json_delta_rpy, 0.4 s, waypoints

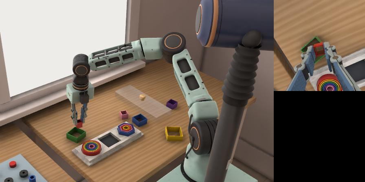R 601 91 86, 14 -3 -99, -21 -98 0, 22. Base. Camera -376 784 970, 58 -62 -52, -70 -71 7

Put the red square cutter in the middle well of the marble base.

{"arm": {"position": {"x": -88.5, "y": -42.9, "z": 0.2}, "rotation": {"roll": 0.0, "pitch": 0.8, "yaw": 8.7}, "grip": 0.14}}
